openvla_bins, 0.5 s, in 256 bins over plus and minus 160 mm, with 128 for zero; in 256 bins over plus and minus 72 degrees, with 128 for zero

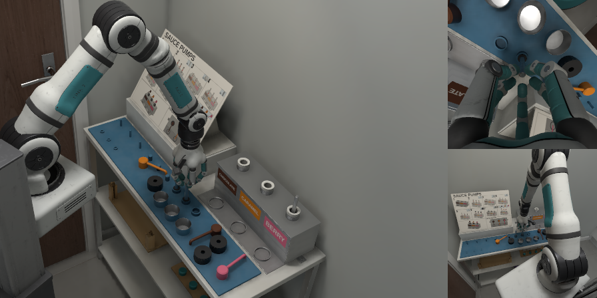R -116 99 1778, -9 76 64, -29 -64 72, 24, tips 0 -20 147, 19 -6 147, 12 16 147, -12 16 147, -19 -6 147. Base. Camera 1330, 9 -76 -64

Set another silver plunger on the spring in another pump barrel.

126 141 139 128 128 128 16 128 136 128 121 130 128 124 124 128 131 123 128 134 130 129 128 128 128
